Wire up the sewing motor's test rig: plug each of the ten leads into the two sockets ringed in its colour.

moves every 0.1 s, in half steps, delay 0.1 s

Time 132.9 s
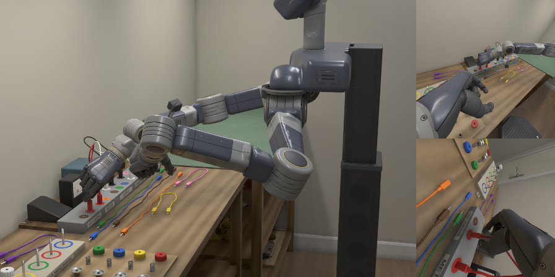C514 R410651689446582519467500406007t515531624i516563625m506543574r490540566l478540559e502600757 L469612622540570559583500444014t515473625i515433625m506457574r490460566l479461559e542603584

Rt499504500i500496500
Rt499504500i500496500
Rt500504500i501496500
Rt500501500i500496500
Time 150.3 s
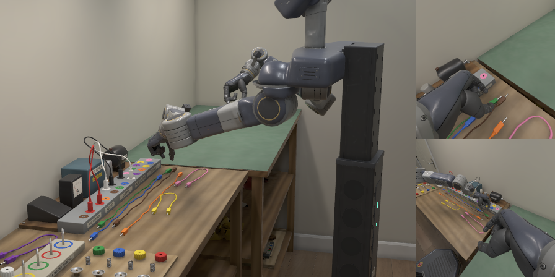C514 R524612838506582443401500490014t515526624i515566625m507544574r490540566l479539559e605608838 L459655812524590536583500444014t515474625i515433626m506456574r490460566l479461560e478605700

L506516492528462488500
L504520492524468490500
L504524494516478494500
L502526496508488498500
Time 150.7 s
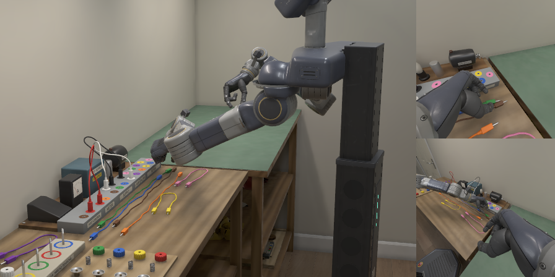C514 R524612838506582443401500490014t515526624i515566625m507544574r490540566l479539559e605608838 L460658811518578560596500470014t515474625i515433626m506456574r490460566l479461560e481617694

L502518498
L502508498
hold
hold
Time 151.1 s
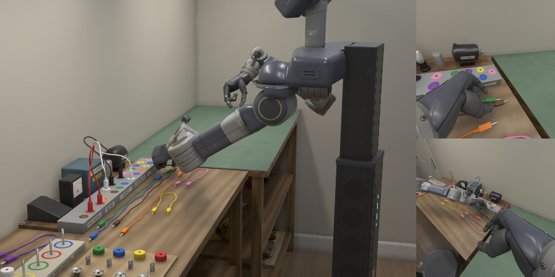C514 R524612839506582443401500490014t515526624i515566625m507544574r490540566l479539559e605608838 L460662811516576563597500475014t515474625i515433626m506456574r490460566l479461560e483621693

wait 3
L500500498500502502500
L500502500498508504500t500497500i500502500
L498508506492518508500t501493499i501506499m500500499r500500499l500500499e488476512
L498514512490526514500t500497500i500503500m499500500r500501500l501500500e488468520
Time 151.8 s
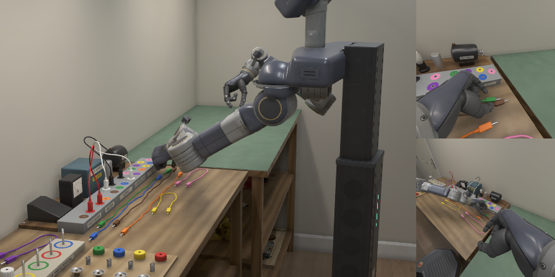C514 R524612838506582443401500490014t515526624i515566625m507544574r490540566l479539559e605608838 L460663812517577562596501473013t515473625i515433626m506456574r490460566l479461560e483620694

L500520510492522512500r500500501e494478518
L500522504494512508500m500500501r500500501l500500501
L502514498
L502506496t500496500i501505500
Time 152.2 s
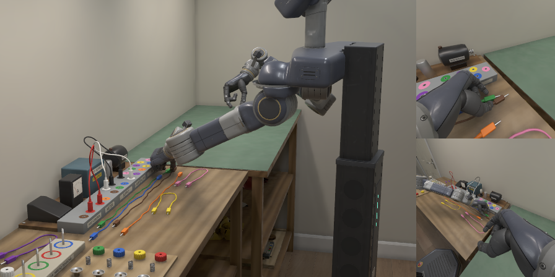C514 R524612839506582443401500490014t515526624i515566625m507544574r490540566l479539559e605608838 L460667814519582554591507459009t515470625i515436626m506457574r490460566l479461560e481616697

L502506498t500495500i501506500
L502506498500500500500t499495500i501506500
Lt499495500i501506500
Lt499495500i500501500
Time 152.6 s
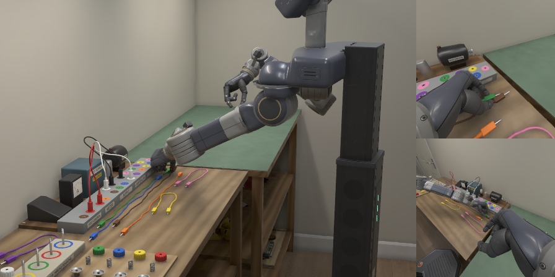C514 R524611838506582443401500490014t515526624i515566625m507544574r490540566l479539559e605608838 L460668814519582554590507458003t516466625i516441626m506457574r490460566l478461560e481616697

Lt498497499i500504499
Lt500486495i502516494m500500498r500500498l501500498
Lt501475490i505526489m500500497r500500497
L500504498t502468485i506532484m500500497l501500497
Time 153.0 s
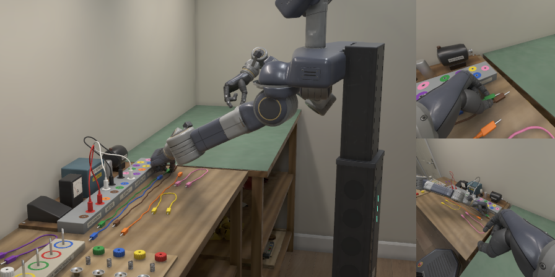C514 R524612838506582443401500490014t515526624i515566625m507544574r490540566l479539559e605608838 L460668814519582554590507458001t517465625i516442626m506456574r490460566l479461560e481616697

Lm500500497r500500497l501500497
Lm500500497r500500497
Lt501469486m500500497r500500497l500500498
Lm500500497r500500497l500500498
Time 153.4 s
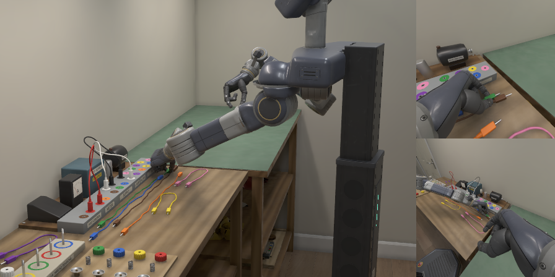C514 R524612838506582443401500490014t515526624i515566625m507544574r490540566l479539559e605608838 L460668814519582554590507458000t517464624i516443626m506456570r490460562l479461556e481616697

hold
Lm500500497r500500497l500499498
hold
Lm500500497r500499498l500499498
hold
L500502496
L500496496m500499498r499499499l500499499
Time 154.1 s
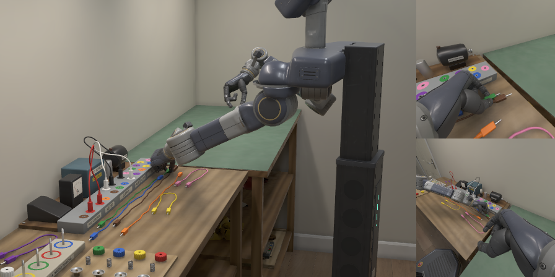C514 R524612838506582443401500490014t515526624i515566625m507544574r490540566l479539559e605608838 L460668814519582554590507458000t517464625i516443626m506456564r491459557l479459552e481616697

L502482496496502500500
L502462494492506502500
L504446490484514508500r500498499
L508438484474522512500
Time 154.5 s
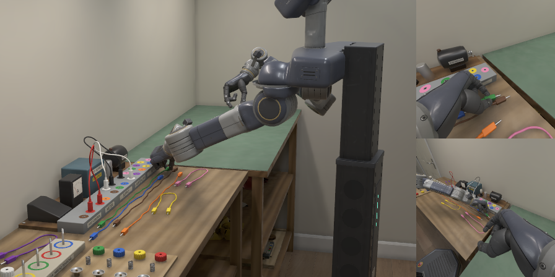C514 R524612839506582443401500490014t515526624i515566625m507544574r490540566l479539559e605608838 L460664813519584551589506456000t515464624i517443626m506455563r490459557l478459551e480613697

L510438476468526518500e478428512
L508444472466530520500e482428512
L506452468466530522500e488438510
L504456466466530524500e492444506
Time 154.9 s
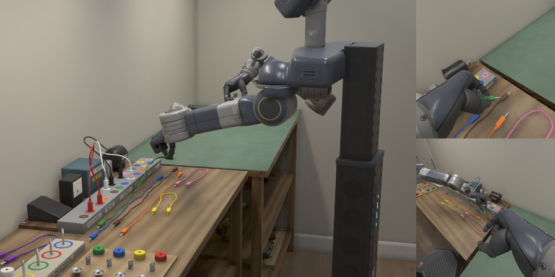C514 R524612838506582443401500490014t515526624i515566625m507544574r490540566l479539559e605608838 L461652808516595527579505438000t512463624i517443626m507455563r490457556l478458551e475598698

L498460466468532528500
L490466470470532530500
L482472474472532530500
L476476478474532532500
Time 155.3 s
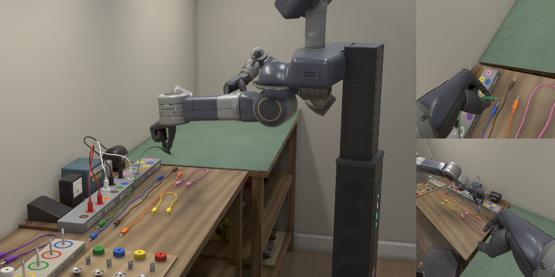C514 R524612839506582443401500490014t515526624i515566625m507544574r490540566l479539559e605608838 L460644801501600504563502423000t511463624i517443626m507455563r490457556l478458551e474587699

L468482482476532534500t508471487
L460488488478532536500e504474508
L454492492482534536500
L448496496484534538500
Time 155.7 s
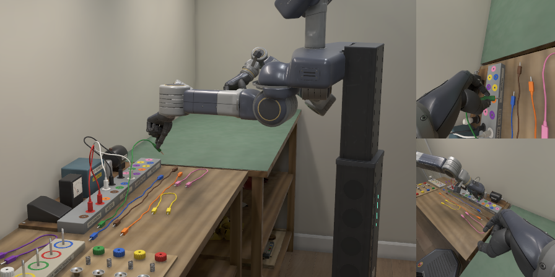C514 R524612838506582443401500490014t515526624i515566625m507544574r490540566l479539559e605608838 L453640797475596487543499409000t511463624i517444626m507455563r490457556l478458551e474581701

L446504500486532538500t509470487
L448508504490534540500
L452514504492534540500
L458520504494532538500e498508496
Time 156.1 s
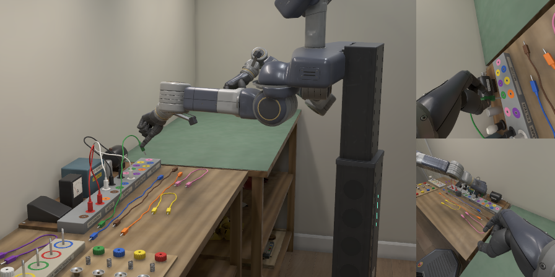C514 R524612838506582443401500490014t515526624i515566625m507544574r490540566l479539559e605608838 L438640797442580488515496401000t511463624i517444626m507455563r490457556l478458551e474581701

L470526502496528534500
L480534500498524528500
L492536498500514516500
L498532498502506506500t510470486i505530485
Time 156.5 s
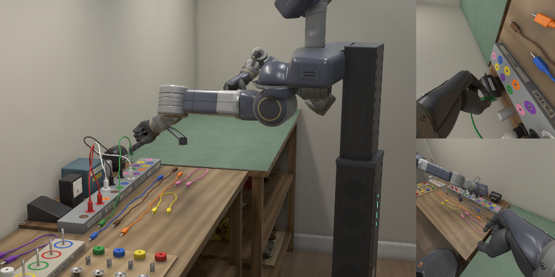C514 R524612838506582443401500490014t515526624i515566625m507544574r490540566l479539559e605608838 L430645799422562500495493400000t511463624i517444626m507455563r490457556l478458551e473584699

L500520498
hold
L502500496
hold
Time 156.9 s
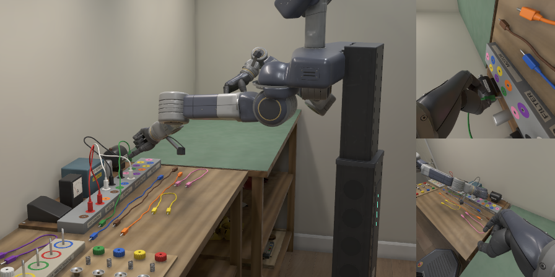C514 R524612839506582443401500490014t515526624i515566625m507544574r490540566l479539559e605608838 L429650799420560502492493400000t513463624i516443626m507455563r490457556l478458551e473588699

hold
hold
hold
hold
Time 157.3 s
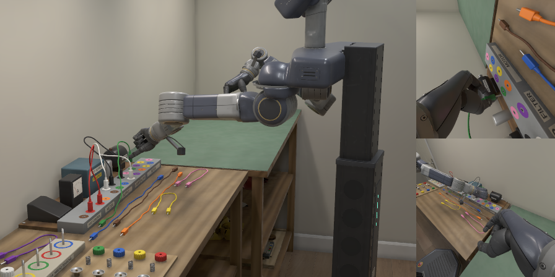C514 R524612838506582443401500490014t515526624i515566625m507544574r490540566l479539559e605608838 L430650799420560502493494400000t515463624i516443626m507455562r490457556l478458551e473588699

hold
L500502500506500500500t505470486
L500504500514500500500
L500508500518500500500
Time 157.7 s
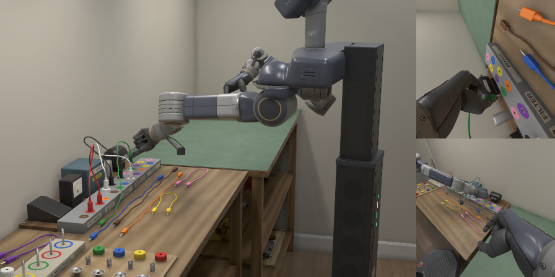C514 R524612839506582443401500490014t515526624i515566625m507544574r490540566l479539559e605608838 L430650799420560503493495400000t515463624i516443626m507455562r490457556l478458551e473589698

L502508500516500500500
L502506500510500500500e502516498
L502504498504500500500e502506502
L502506498e502506504
